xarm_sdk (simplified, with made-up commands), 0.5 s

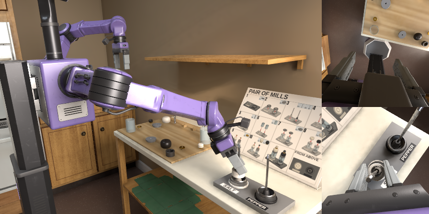R 421 -629 81, 34 -37 -87, -74 -68 0, 39. L 401 100 381, 0 0 -100, 0 -100 0, 94. Base. Camera -198 -1058 475, 57 79 -24, 80 -60 -5
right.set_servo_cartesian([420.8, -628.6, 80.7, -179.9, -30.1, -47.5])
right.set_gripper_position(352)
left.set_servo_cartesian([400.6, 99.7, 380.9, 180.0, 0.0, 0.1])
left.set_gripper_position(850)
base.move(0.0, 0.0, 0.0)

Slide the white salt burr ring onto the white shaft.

right.set_servo_cartesian([421.8, -629.0, 64.9, -179.9, -30.1, -47.5])
right.set_gripper_position(242)
left.set_servo_cartesian([400.6, 99.9, 380.9, 180.0, 0.0, 0.1])
